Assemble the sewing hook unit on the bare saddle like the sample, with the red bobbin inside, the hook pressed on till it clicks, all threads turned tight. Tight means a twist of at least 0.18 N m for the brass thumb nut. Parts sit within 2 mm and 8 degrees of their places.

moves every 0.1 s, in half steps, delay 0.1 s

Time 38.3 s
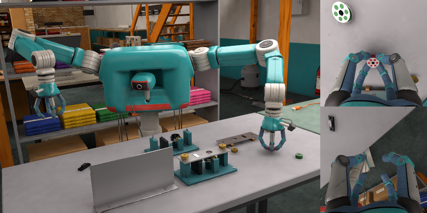C517 R385590544500600500449500586053t500467623i533500623m500533623r467500623e344521602 L595624527500600500468500405020t500515623i517500624m500482624r483500623e611544593

L392458522
L382464525
L378468524
L376468522
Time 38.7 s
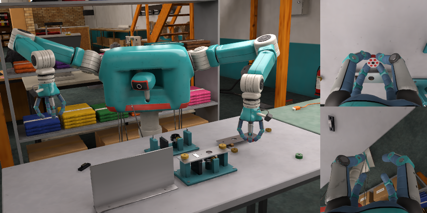C517 R385590544500600500449500586053t500467623i533500623m500533623r467500623e344521602 L575617532501600500468500405020t500515623i517500624m500482624r483500623e609540591

L378468522e459484457
L378468524e451478454
L378468524
L378468524
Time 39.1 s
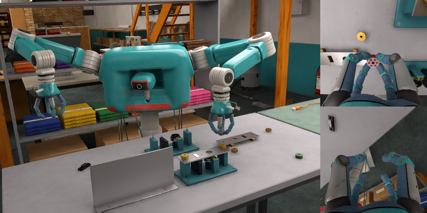C517 R385590544500600500449500586053t500467623i533500623m500533623r467500623e344521602 L548610536501600500468500405020t500515623i517500624m500482624r483500623e600536581

L376470524500502502500
L378474524
L386492523
L400512520e421502460
